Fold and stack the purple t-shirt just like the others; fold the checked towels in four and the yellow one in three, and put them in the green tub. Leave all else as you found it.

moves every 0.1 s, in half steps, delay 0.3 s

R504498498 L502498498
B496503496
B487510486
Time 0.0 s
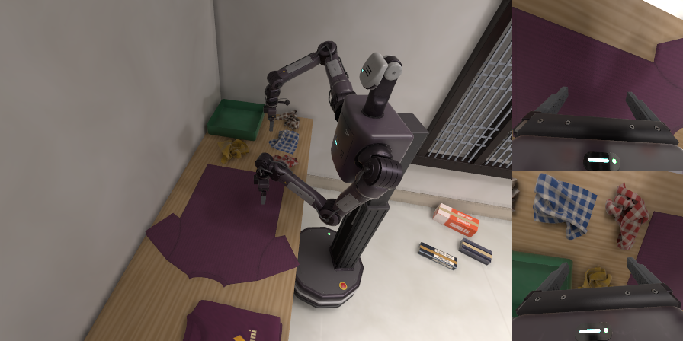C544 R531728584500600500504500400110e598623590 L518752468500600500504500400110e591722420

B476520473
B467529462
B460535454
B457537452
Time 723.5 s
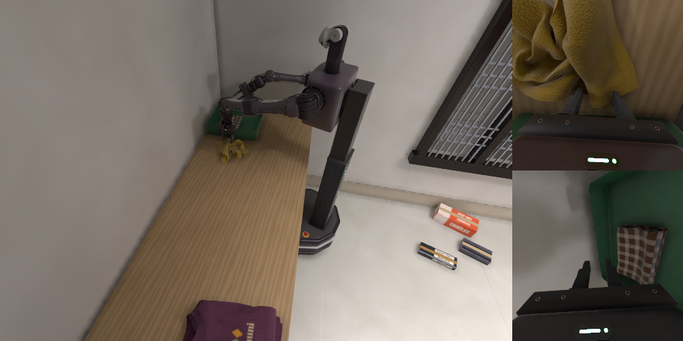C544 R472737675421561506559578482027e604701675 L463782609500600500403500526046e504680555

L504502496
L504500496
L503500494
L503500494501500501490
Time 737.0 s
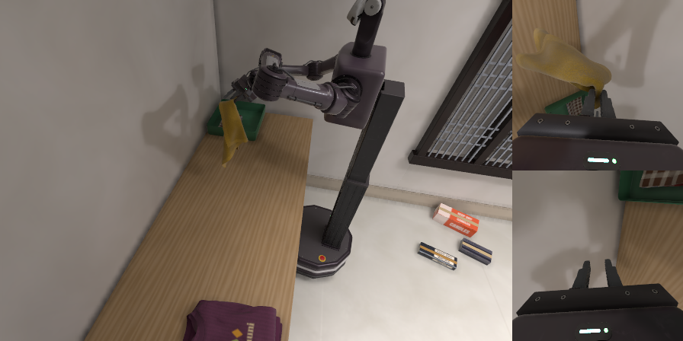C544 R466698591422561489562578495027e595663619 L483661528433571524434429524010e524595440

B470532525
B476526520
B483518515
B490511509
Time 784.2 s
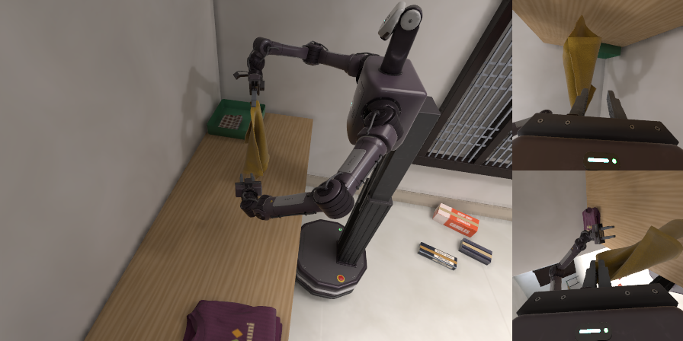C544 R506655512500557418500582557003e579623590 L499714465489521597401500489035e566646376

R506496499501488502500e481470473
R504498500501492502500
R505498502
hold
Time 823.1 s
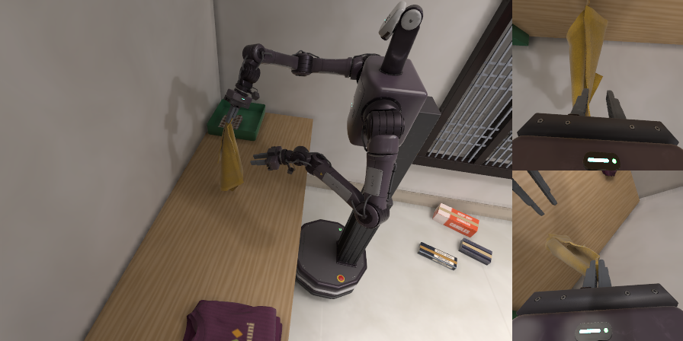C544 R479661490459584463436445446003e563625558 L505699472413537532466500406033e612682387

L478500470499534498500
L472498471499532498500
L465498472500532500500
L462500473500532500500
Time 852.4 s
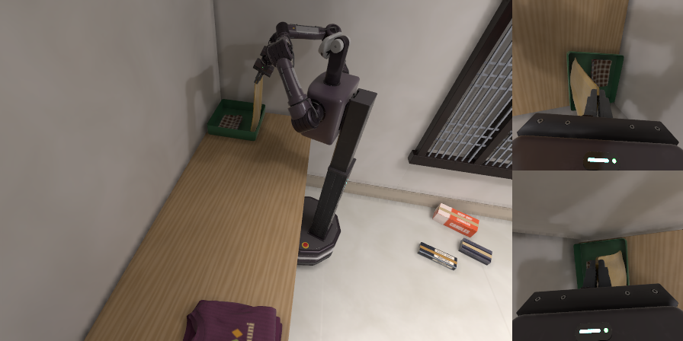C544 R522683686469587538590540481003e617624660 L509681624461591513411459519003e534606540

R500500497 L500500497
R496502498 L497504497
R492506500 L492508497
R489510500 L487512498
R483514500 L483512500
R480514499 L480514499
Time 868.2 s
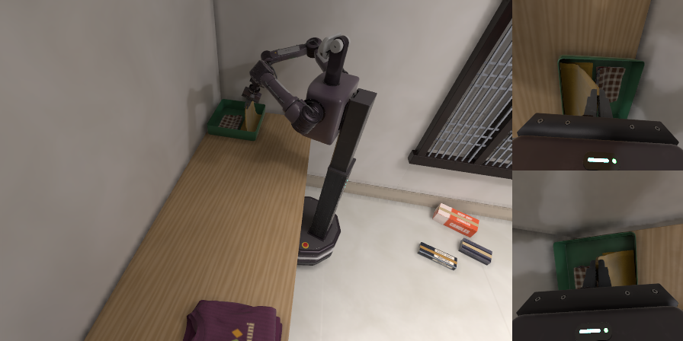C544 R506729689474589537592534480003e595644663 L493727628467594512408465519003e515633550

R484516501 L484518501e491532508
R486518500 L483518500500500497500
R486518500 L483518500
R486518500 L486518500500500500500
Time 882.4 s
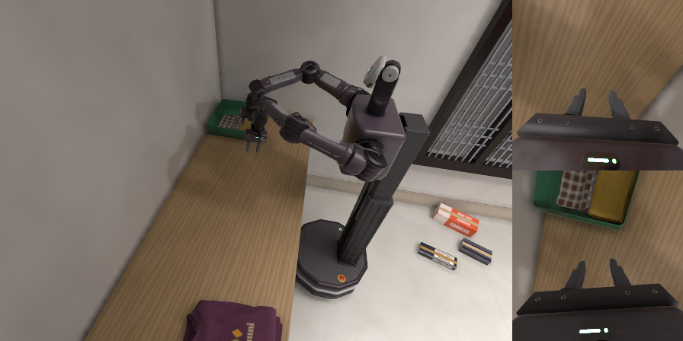C544 R496731588482594528598515514045e579646586 L505730526484599503402484486043e546644457

hold
hold
hold
hold
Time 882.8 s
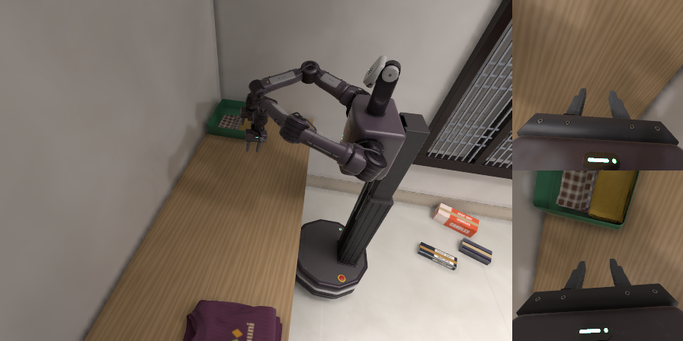C544 R496731588482594528598515514045e579646586 L505730525484599503402484486043e546644457

done
